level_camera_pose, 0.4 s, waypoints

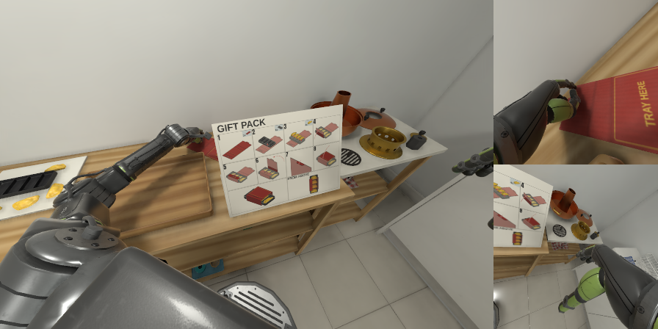R 387 230 154, 0 100 0, 40 0 92, 96, tips 15 -12 123, 21 106 124, 4 106 125, -13 107 122, -28 104 102. L -233 512 615, -1 97 24, 3 24 -97, 0, tips 32 -78 95, 29 -110 121, 5 -40 64, -10 -38 59, -22 -37 55. Base. Head 23 46. Camera 515, 0 73 69, 100 0 0
R597558289500600500540500592096t500500500i500500500m500500500r500500500l500500500 L442628404499597524503524403000t500500500i500500500m500500500r500500500l500500500 B500500500 E500500

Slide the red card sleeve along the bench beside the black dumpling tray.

L442630404499597524503524403000t500500501m500501501r500500501l500501500
